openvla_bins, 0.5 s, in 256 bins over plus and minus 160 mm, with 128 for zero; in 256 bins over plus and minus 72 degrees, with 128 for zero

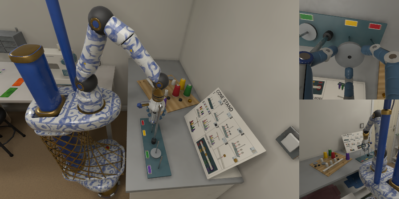R 26 106 813, -9 75 66, 24 -63 74, 50, tips 0 -32 146, 29 17 146, -28 16 146. Base. Camera 1603, 9 -75 -66

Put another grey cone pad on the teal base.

126 141 139 128 128 128 62 128 128 128 128 128 128 128 128 128 128 128 128
